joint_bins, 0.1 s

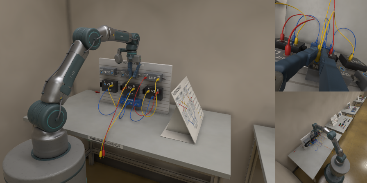R joints 7 32 66 0 82 -12, 653 -81 260, 0 0 -100, -7 100 0, 11. Torso joints 75. Base. Camera -523 -722 593, 85 43 -31, 46 -89 3

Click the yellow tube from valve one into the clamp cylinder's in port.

128 128 128 128 128 128 59 128 128 128 128
